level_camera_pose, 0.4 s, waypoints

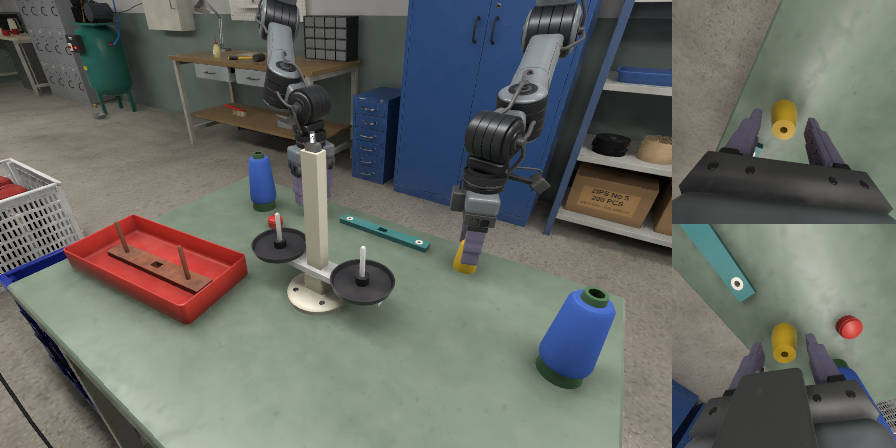R -56 383 754, 0 100 1, -82 0 -57, 60. L 244 384 542, 1 100 0, -27 0 -96, 60. Base. Camera 1171, 0 52 85, 100 1 0
R486596438500600501418500443060 L561596385501600500473500404060 B500500500

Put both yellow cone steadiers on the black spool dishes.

R486601439500600500418500443018 L561601386501600500473500404016
